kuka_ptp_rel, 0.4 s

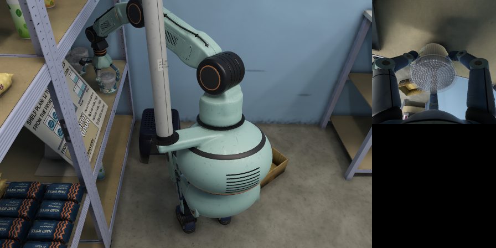R joints -33 57 57 -9 54 66, 548 362 536, 1 1 -100, 88 -48 1, 80, tips 0 -44 146, 36 20 146, -50 28 146. Torso joints 22. Base. Camera -793 362 1393, 71 -23 -66, -29 -96 2

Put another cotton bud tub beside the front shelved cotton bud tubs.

GRIP(104.7)
SET_thumb({thumb_x 0.0, thumb_y -16.4, thumb_z 0.6})
SET_index({index_x 19.3, index_y 10.5, index_z 1.2})
SET_middle({middle_x -13.6, middle_y 7.2, middle_z -0.1})
